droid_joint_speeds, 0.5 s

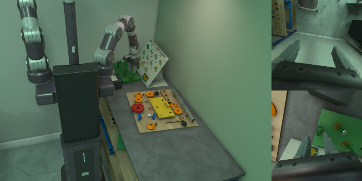R joints 45 41 29 82 -1 29 15, 358 -492 123, -1 0 -100, 86 51 -1, 38. L joints 4 2 16 109 0 53 -4, 387 207 367, 0 0 -100, 0 100 0, 94. Torso joints 904. Base. Camera -1170 86 1082, 75 -31 -58, -33 -94 8

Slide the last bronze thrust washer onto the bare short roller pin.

[0.46, -0.12, 0.12, 0.17, -0.01, -0.20, 0.28, 0.60, 0.00, 0.00, 0.00, 0.00, 0.00, 0.00, 0.00, 0.00, 0.000, 0.000, 0.000, 0.000]
